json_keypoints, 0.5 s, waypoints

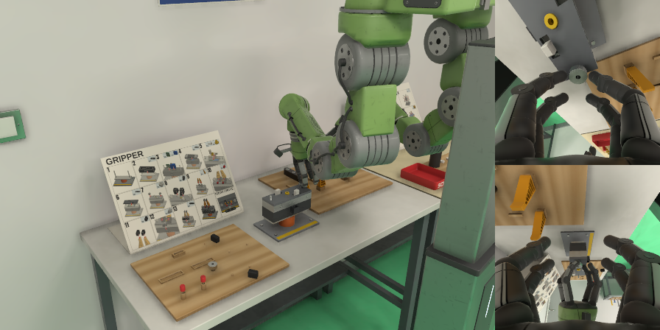R 416 -206 190, 6 45 -89, -99 13 0, 72, tips 19 -44 146, 18 44 146, -18 44 146, -18 -44 146. L 427 -62 146, -12 -17 -98, 83 -56 0, 28, tips 19 22 147, 18 -22 147, -18 -21 147, -18 21 147. Base. Camera -383 977 762, 67 -63 -40, -69 -72 -2
{"right": {"points": [409.0, -259.7, 296.9, 461.3, -211.6, 190.0, 370.4, -200.0, 190.0], "thumb": [18.6, -43.7, 146.4], "index": [18.4, 43.9, 146.3], "middle": [-18.4, 43.6, 146.2], "ring": [-18.4, -43.9, 146.3]}, "left": {"points": [441.6, -41.5, 263.5, 447.2, -75.5, 146.1, 407.5, -48.5, 146.1], "thumb": [18.8, 22.2, 146.9], "index": [18.4, -21.9, 147.1], "middle": [-18.4, -21.0, 146.6], "ring": [-18.4, 20.9, 146.7]}, "base": [0.0, 0.0, 0.000]}

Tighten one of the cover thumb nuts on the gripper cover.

{"right": {"points": [409.0, -259.6, 297.0, 461.5, -211.5, 190.0, 370.1, -199.9, 190.0], "thumb": [18.6, -43.3, 146.3], "middle": [-18.4, 43.2, 146.2], "ring": [-18.4, -43.4, 146.3]}, "left": {"points": [432.1, -41.2, 263.8, 464.8, -49.3, 146.3, 425.1, -74.6, 146.4], "thumb": [18.8, 21.2, 146.9], "index": [18.4, -21.8, 147.2], "middle": [-18.4, -21.1, 146.7], "ring": [-18.4, 21.0, 146.8]}, "base": [0.0, 0.1, 0.000]}
